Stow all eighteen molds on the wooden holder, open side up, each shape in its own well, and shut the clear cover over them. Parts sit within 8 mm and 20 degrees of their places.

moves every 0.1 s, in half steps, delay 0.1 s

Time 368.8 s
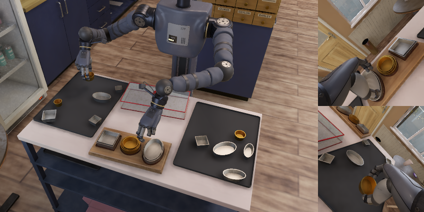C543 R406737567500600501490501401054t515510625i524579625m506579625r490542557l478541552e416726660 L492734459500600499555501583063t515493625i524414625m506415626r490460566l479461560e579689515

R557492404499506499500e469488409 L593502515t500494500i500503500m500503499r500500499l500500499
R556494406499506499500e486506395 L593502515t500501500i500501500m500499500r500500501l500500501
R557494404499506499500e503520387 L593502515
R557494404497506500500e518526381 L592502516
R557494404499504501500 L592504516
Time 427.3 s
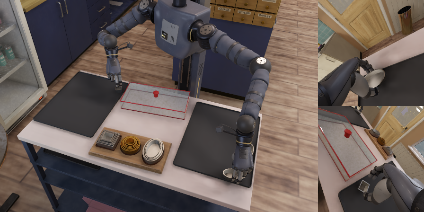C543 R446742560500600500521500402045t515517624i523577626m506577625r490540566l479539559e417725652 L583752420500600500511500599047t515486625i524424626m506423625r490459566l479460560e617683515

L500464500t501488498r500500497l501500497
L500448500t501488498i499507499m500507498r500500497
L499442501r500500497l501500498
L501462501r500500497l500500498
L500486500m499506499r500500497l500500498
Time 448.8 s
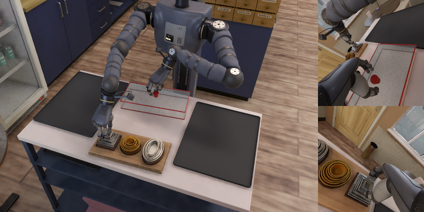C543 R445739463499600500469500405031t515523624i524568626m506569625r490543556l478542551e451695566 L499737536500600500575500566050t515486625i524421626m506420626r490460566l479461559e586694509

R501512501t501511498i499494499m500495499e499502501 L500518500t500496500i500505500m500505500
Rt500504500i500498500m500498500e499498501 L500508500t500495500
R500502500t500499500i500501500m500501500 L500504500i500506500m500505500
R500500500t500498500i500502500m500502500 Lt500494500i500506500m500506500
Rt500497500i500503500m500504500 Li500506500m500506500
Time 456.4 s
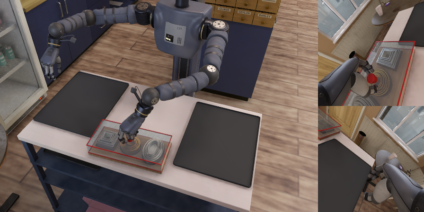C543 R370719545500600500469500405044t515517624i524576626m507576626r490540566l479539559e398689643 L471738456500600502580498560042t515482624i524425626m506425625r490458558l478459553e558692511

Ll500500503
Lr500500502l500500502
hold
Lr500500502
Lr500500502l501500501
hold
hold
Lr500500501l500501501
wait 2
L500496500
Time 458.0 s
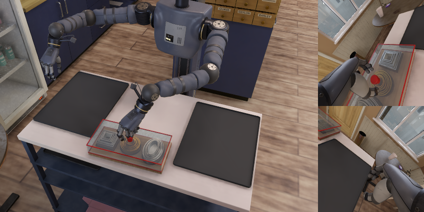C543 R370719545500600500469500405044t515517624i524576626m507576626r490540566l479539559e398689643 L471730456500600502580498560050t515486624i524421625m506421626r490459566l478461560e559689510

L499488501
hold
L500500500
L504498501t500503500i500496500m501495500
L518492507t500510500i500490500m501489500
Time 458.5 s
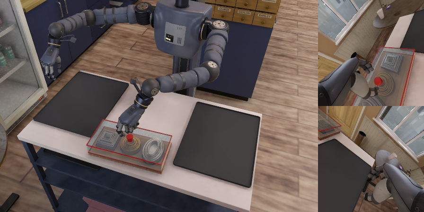C543 R370719545500600500469500405044t515517624i524576626m507576626r490540566l479539559e398689643 L471726456501600502580498560050t515486624i524421625m506421626r490459566l478461560e558686510

L537486514t500509500
L561480522e576496486
L578478530e596496489
L590476537500502500500e608496495
L596478540500502500500
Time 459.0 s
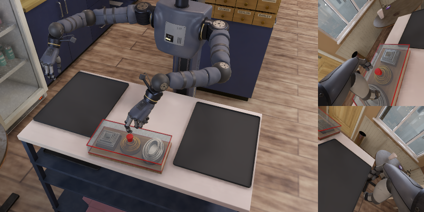C543 R370719545500600500469500405044t515517624i524576626m507576626r490540566l479539559e398689643 L483722461500600501580499560069t515495624i524412625m507411626r490459566l478461560e574686508

L599478540500500500500
L599482540
L600484539
L600486539
R500500500 L593488537500500500500
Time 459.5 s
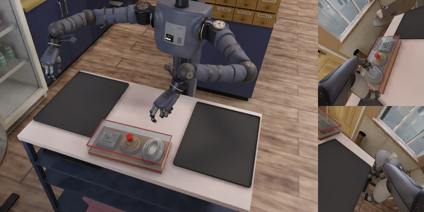C543 R370719545500600500469500405044t515517624i524576626m507576626r490540566l479539559e398689643 L509716471500600500580500560069t515495624i524411625m507410626r490459566l478461560e603686511

L587490534e586486539
L573492529e569488536
L559496523
L542502517
L528502511
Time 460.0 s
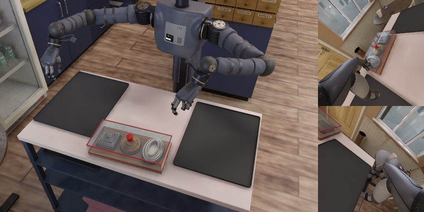C543 R370719545500600500469500405044t515517624i524576626m507576626r490540566l479539559e398689643 L530714480500600500580500560069t515495624i524411625m507410626r490459566l478461560e624684520

hold
L504500501
hold
hold
hold
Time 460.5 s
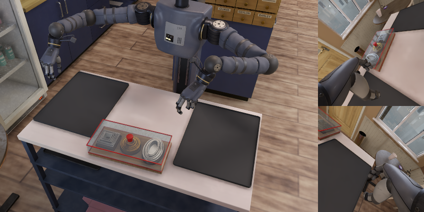C543 R370719545500600500469500405044t515517624i524576626m507576626r490540566l479539559e398689643 L534714481500600500580500560069t515495624i524411625m507410626r490459566l478461560e627684523

hold
hold
hold
hold
hold
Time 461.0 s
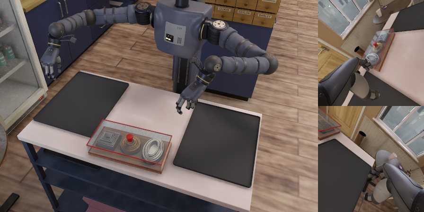C543 R370719545500600500469500405044t515517624i524576626m507576626r490540566l479539559e398689643 L534714481500600500580500560069t515495624i524411625m507410626r490459566l478461560e627684523

done
